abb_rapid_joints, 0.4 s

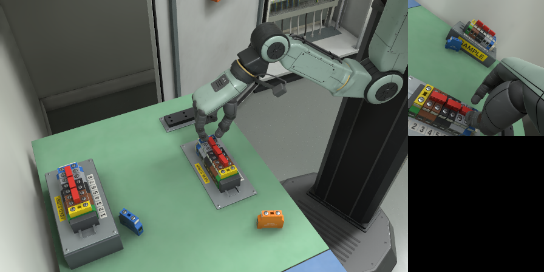R joints 35 -5 127 5 -82 -6, 466 -226 100, 6 -3 -100, 88 -47 6, 6, tips 19 39 148, 21 74 150, 8 54 76, -13 51 69. Torso joints 714. Base. Camera 975 227 794, -51 -48 -72, -69 73 0
MoveAbsJ [35.0,-4.7,127.3,4.6,-82.1,-5.9], vmax, fine, tool0;
g_MoveTo 6.4;
Set_thumb [19.5,38.5,147.7];
Set_index [21.5,74.2,149.8];
Set_middle [8.4,53.8,76.3];
Set_ring [-13.4,50.7,69.2];
Set_torso [714.2];
Set_base [0.0,0.0,0.0];

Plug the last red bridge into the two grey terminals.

MoveAbsJ [35.0,-0.4,132.8,4.6,-92.0,-5.2], vmax, fine, tool0;
g_MoveTo 18.3;
Set_thumb [19.4,28.8,148.3];
Set_index [20.2,83.9,149.8];
Set_middle [7.4,52.3,87.8];
Set_ring [-13.4,48.4,79.4];
Set_base [-0.1,0.0,0.0];
